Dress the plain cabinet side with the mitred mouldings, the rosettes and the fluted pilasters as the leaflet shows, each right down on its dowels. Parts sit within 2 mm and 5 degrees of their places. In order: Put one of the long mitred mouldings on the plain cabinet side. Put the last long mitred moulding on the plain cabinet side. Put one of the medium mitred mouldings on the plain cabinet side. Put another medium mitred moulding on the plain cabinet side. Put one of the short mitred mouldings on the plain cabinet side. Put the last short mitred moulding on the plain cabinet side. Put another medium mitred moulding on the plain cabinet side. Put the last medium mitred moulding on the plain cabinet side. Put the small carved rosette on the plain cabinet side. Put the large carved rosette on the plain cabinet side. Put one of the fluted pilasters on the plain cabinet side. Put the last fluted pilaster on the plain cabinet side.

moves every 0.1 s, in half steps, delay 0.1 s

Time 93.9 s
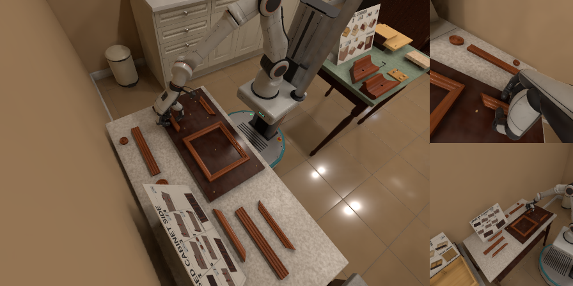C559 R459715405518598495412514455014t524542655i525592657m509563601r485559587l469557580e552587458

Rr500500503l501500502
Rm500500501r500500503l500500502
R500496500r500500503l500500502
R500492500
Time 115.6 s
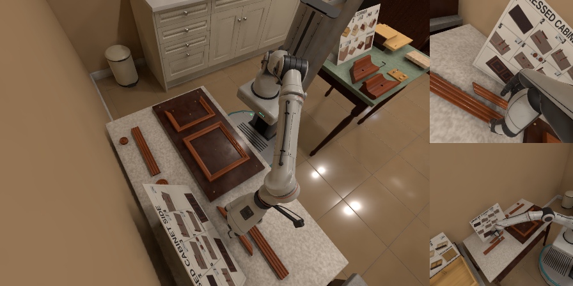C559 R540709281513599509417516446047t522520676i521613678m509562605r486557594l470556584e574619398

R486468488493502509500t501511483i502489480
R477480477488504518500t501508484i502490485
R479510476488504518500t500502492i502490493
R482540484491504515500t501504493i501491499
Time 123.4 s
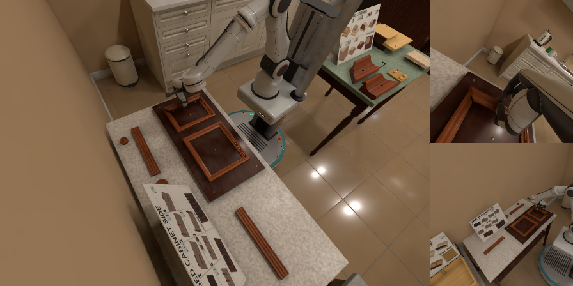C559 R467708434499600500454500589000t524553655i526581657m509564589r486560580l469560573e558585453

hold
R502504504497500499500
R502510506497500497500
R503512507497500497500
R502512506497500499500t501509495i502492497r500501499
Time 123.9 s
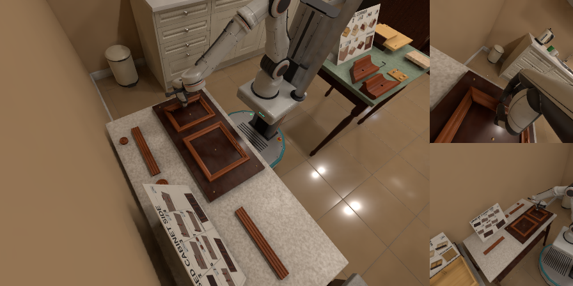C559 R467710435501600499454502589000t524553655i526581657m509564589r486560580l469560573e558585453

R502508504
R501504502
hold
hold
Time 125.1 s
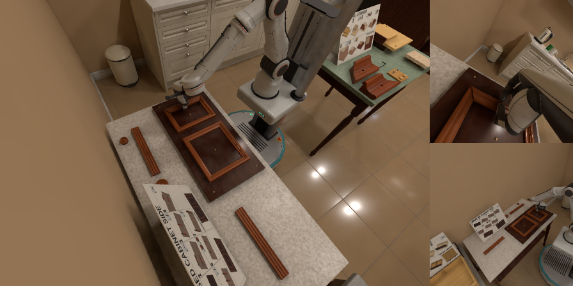C559 R467714435501600500456501590000t524554654i526582658m509564589r486561579l469560573e555586451

R501506502
R502506499
R502504499
hold
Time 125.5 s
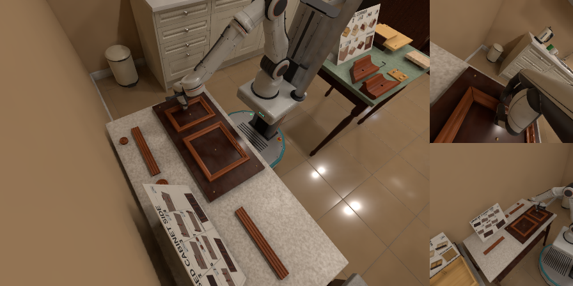C559 R467715435501600500456501590000t524553654i526581657m509564589r486561579l469560573e555587451

R501502502
hold
hold
R501498502
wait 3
Rt501507497i501494497
R500500500t500502499i500498499
R502502499t500499500i500501500
Rt500498500
R503502501t500497500i500502500
Rt500496501i500503500
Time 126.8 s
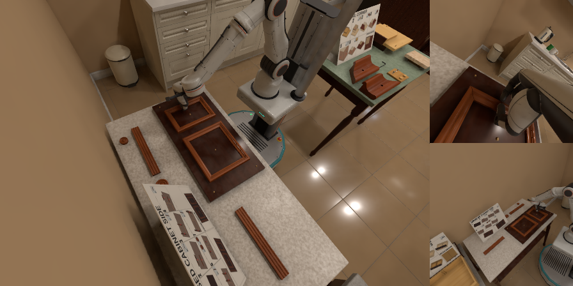C559 R467715435501600500456501590000t524553653i526582657m509564589r486561579l469560573e555587451

R501500502t500493501i499506500m500499503r500499502l500499502
Rt500485504i498511500m500499508r500496505l500500504
Rt500481500i498514500m500499508r500497508l500498505
Rt500481500i498512500m500500509r500499505l502497508
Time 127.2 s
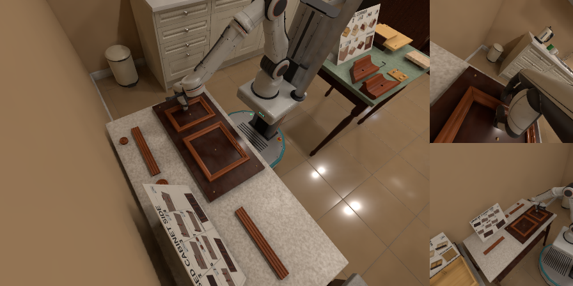C559 R467715435501600500456501590009t524545654i525588657m509563592r486559582l468559574e555587451

Ri499507500m500499508r500500503l502496505
Rt500499500m500499507r500500503l501499503
Rt500504500l500500503
Rt500505500m500500502r500500503
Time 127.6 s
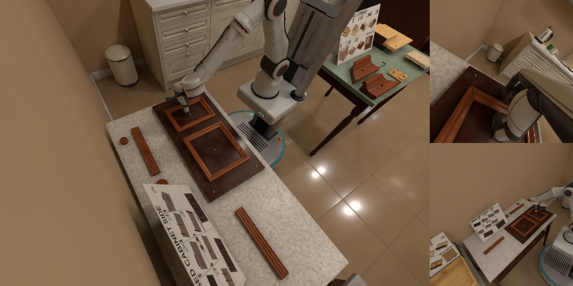C559 R467715435501600500456501590032t524528655i523600657m509562603r486557588l470556581e555587451

R501494502r500500503
R501486502r500500503l501499501
R501478502r500500503
R499470498
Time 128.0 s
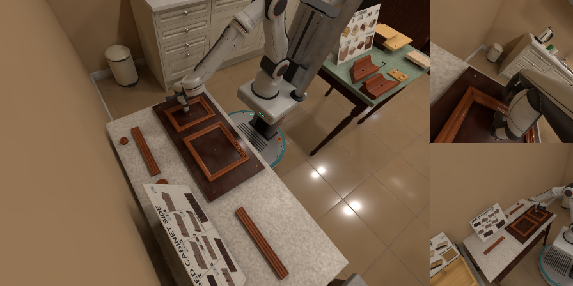C559 R467714435501600500456501590028t524532655i523601657m509562605r486557592l469556584e555587451

R492464492500498500500
R474462474500490500500
R452464453500480500500
R434474428500464500500
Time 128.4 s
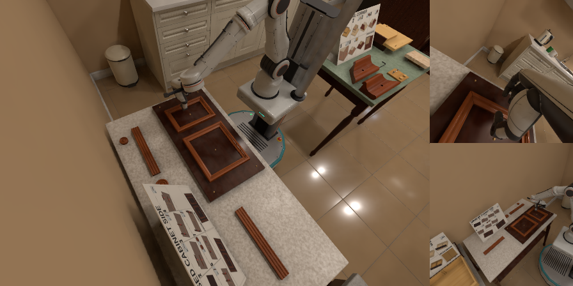C559 R464707432501600499453501588028t523532655i523601657m509562605r486557594l470555584e557586452

R425484410500450500500
R414494406498450501500
R406500407497460503500
R399504411497470503500
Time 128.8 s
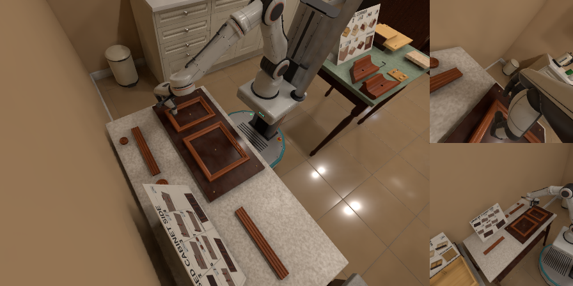C559 R449703414502600501428501569028t523532655i523601657m509562605r486557594l470555584e550590446

R397504416497476503500
R396506420497482503500
R399508426497486503500
R412510436497488503500
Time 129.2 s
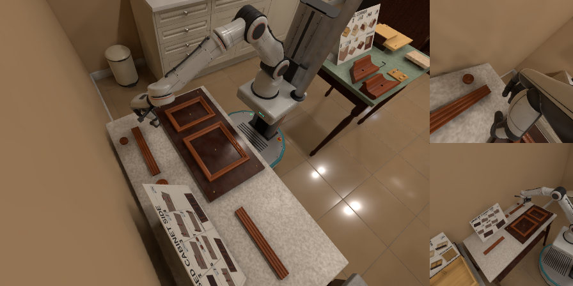C559 R427704395502600501416501555028t523532655i523601657m509562605r486557594l470555584e536604436

R423510446495490504500
R432508453495492504500
R439514459497494503500
R447520462498496505500
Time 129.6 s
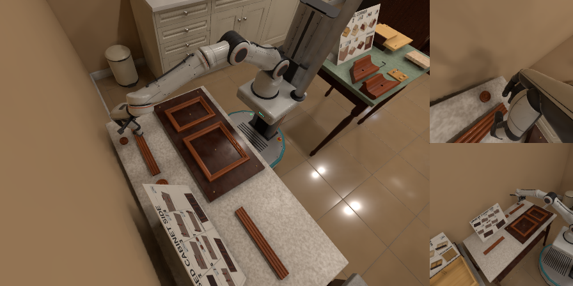C559 R409707383502600501412502548028t523532655i523601657m509562605r486557594l470555584e524623428

R463528474497496503500
R478532485
R490530496
R497526499
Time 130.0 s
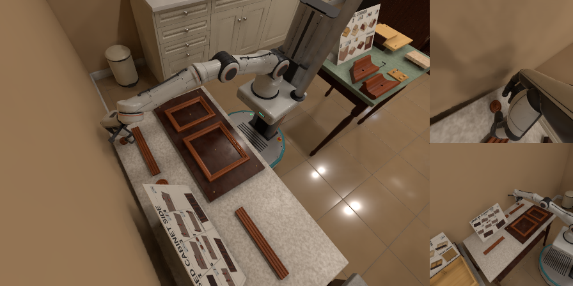C559 R401712377502600500411501546028t523533655i523601657m509562605r486557594l470555584e517640424

R501516502499500503500
R503510501
R500502500
R501500502
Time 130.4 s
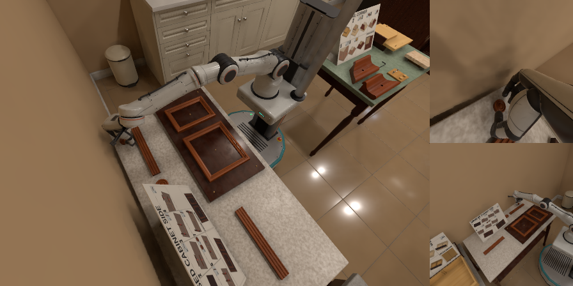C559 R401717376501600500411501546028t523533655i523601657m509562605r486557594l470555584e517641424

hold
hold
R502508506
R500518511
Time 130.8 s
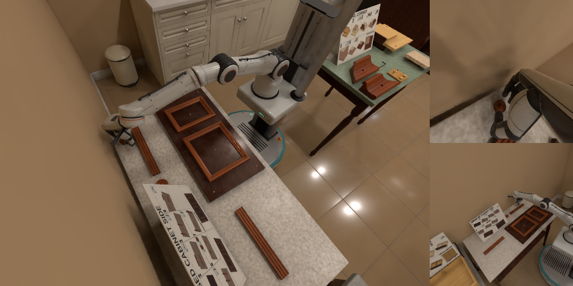C559 R400717376501600500411501546028t523533655i523601657m509562605r486557594l470555584e517641424

R500520511
R501514506
R502510504501500502500
R502506504
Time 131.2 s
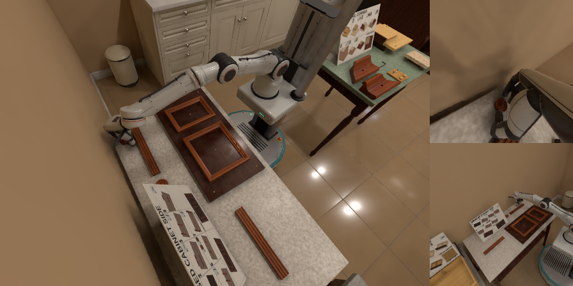C559 R400721378501600500411501546028t523533655i523601657m509562605r486557594l470555584e517641424

R501502502
hold
R503500501
hold
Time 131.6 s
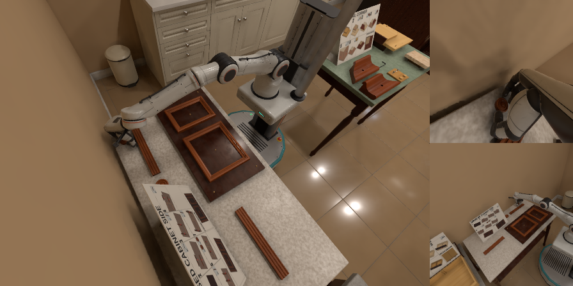C559 R400722378500600500411500546028t523533655i523600656m509562605r486557594l470555584e517641424

Rt500505500i500497500
Rt501507500i501495500
hold
Ri500495500
Rt500498500i500499500
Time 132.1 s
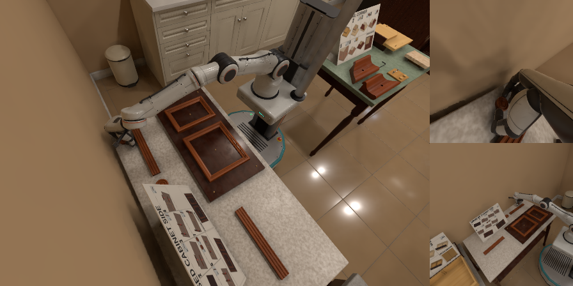C559 R400722378500600500411500546020t524538655i524597656m509562605r486557594l470555584e517641424

Rt499501499i500497499m500500498r500500498l500501498
Rt500505498i501495498m500499495r500500496l501500496
Rt500507498i501494498r500500496l501501496
Rt501507498i501493498m500500495r500500496l501501496
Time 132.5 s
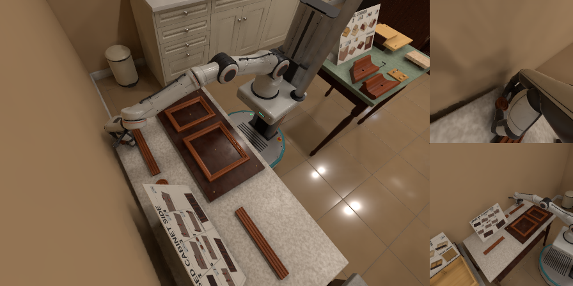C559 R400722378500600500411500546019t524538654i524595656m509562602r486557591l470556582e517641424

Rm500500495r500500496l501501496
Rr500501496
Rt500504499i500496499m500500496r500501496l500501497
Rt500502500i500498500m500500496r500501496l500501497
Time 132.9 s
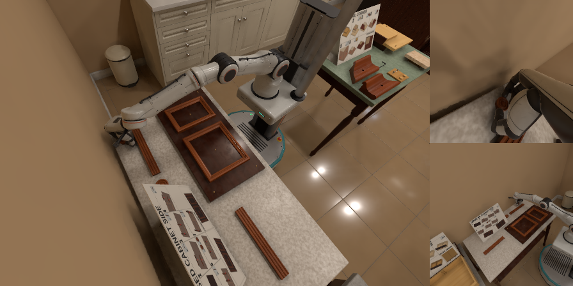C559 R400722378500600500411500546018t524539654i524595656m509561596r486557586l470557577e517641424

Rm500501496
Rr499502498l500501498
Rm500501499
hold
hold
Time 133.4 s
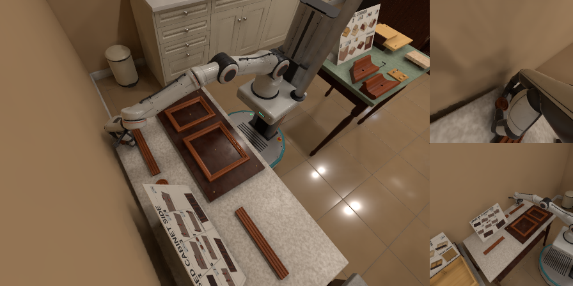C559 R400722378500600500411500546020t524538655i524595656m509563592r486559582l469559574e517641424

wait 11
R501492502
R501482502
R503466503
R508454503
R523442512t501504499i501496499m500500501l500500501
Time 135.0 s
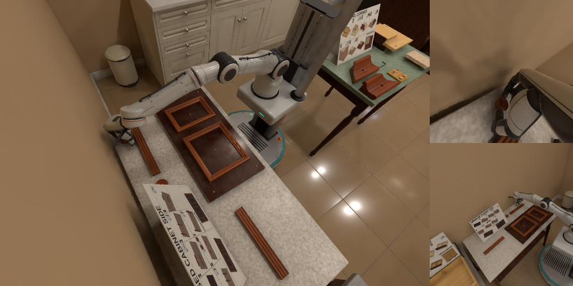C559 R400719378500600500411500546020t524538655i524595656m509563592r486559582l469559574e517640425

R542440521
R561448531
R572468537i500495498m500501499r500501499l501500499
R581478542t500505498i500494498m500501498r500501498
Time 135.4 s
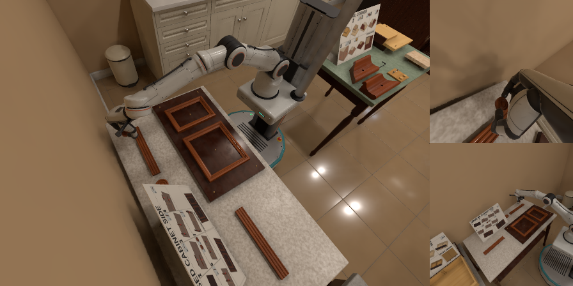C559 R408707382499600500411499546019t524538655i524595657m509563593r486560582l469559575e524622429

R589482547t500506498i501494498m500501497l500501498
R598486552t500507498i501493498r500501498
R609490556t500507498
R615492560
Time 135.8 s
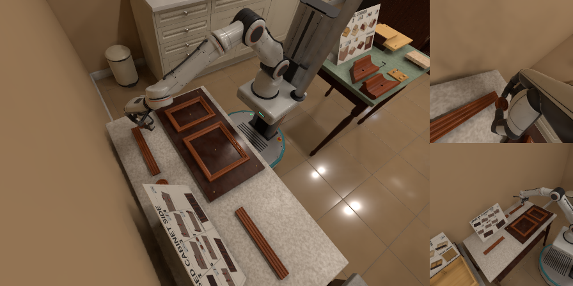C559 R424704391499600500411499546019t524539654i524594656m509564590r486560581l469559573e538601437

R621496564t501508498i501493497
R623498563
R622502561
R618504563
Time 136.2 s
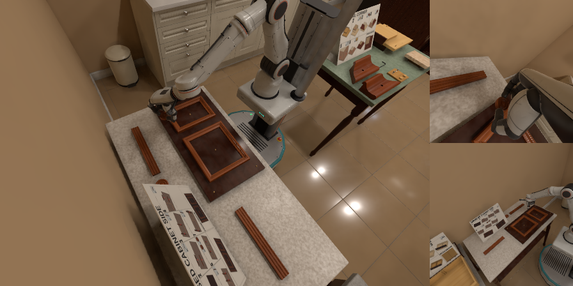C559 R452703405498600499411499545019t524539655i524594656m509564590r486561580l469560573e557587448

R608510558
R589516547
R561526531
R533534516
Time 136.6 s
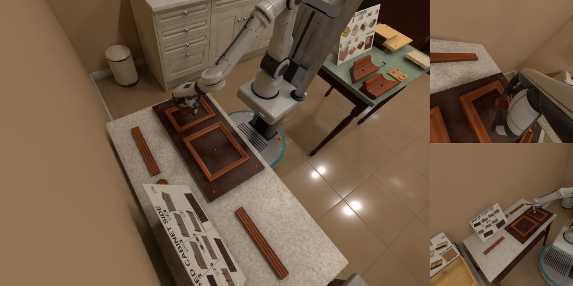C559 R475705417498600499411499545019t524539655i524594656m509564590r486561580l469560573e573580459

R512532508t500507498i501494498m500500499
R503524503t500504499i500496499r499501499l501500499
R501514502t500503499i500497499
R500508500m500500502r500500501l501499501
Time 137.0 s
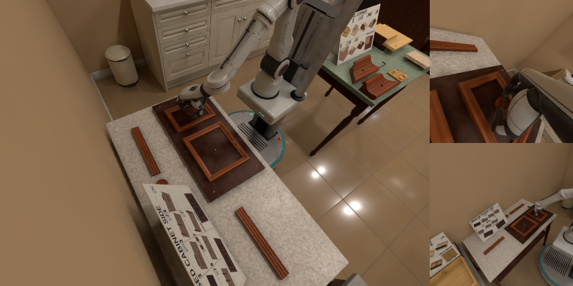C559 R480712420500600500411500546019t524539655i524594656m509564589r486561580l469560572e572580459

Rr500499502l501499502
Rm500499503
hold
R501500502
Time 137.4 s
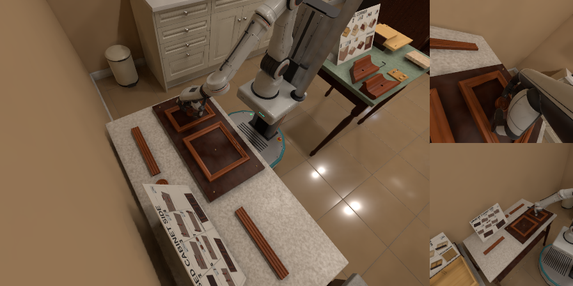C559 R480713420500600500411500546019t524538655i524595657m509563591r486560581l469559574e571580458

hold
R503502501
R504506498501500502500
R503508501
R501506502
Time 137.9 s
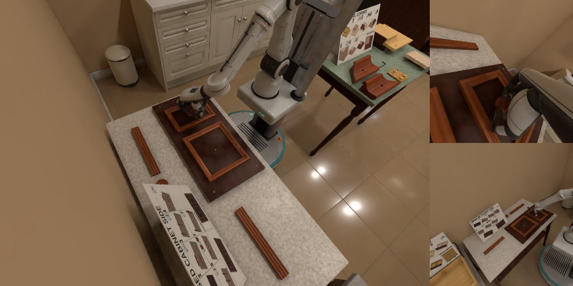C559 R480714419499600500411499546019t524538655i524595657m509563592r486560582l469559574e571580458

R502502504
R501500502
R501500502
hold
hold
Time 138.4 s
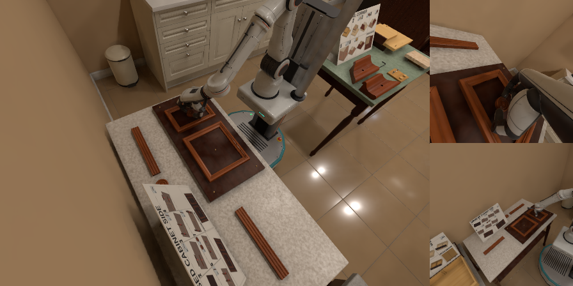C559 R480715420499600500411499546019t524538655i524595657m509563592r486560582l469559574e571581457

hold
R501500502
R500502504
R498506505
R498506505
R498504505
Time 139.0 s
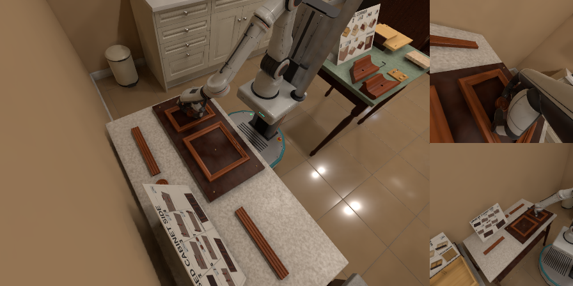C559 R480716420500600500411499546019t524538655i524595657m509563592r486560582l469559574e570581457

R498504505
R500506504t501504499i501496498l501500501
R501506502i501496499
R502504499
